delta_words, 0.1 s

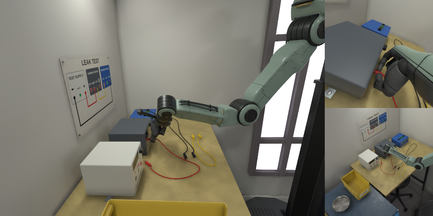R -67 414 752, -29 96 3, 10 0 99, 0, tips 21 42 128, 27 69 132, 8 54 76, -14 52 67. Camera 457, -2 32 95, 100 5 0

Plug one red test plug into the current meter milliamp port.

R right 0 open 5t500495500i500505499m500500501r500500501
